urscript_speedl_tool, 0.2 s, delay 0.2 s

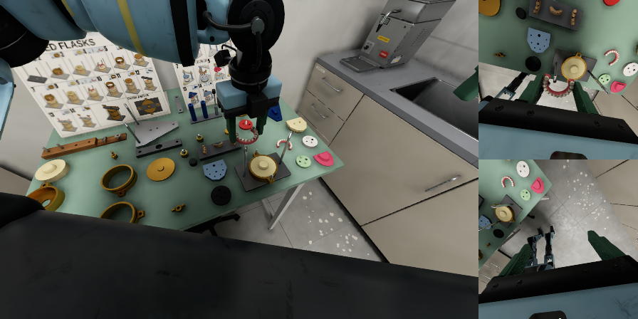R 347 108 179, 0 100 0, 99 0 -14, 110. L 17 267 273, -1 100 -1, 92 1 39, 59. Base. Head 8 54. Camera 1341, 0 81 59, 100 0 0

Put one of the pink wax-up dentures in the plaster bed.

speedl(in_tool([0.000, 0.000, 0.000, 0.00, 0.00, 0.00]), a=5) # right
rq_move(0) # right
speedl(in_tool([-0.016, 0.080, 0.171, 0.00, 0.00, 0.00]), a=5) # left
rq_move(137) # left
set_base([0.000, 0.000, 0.00])
set_head([0.00, 0.00])
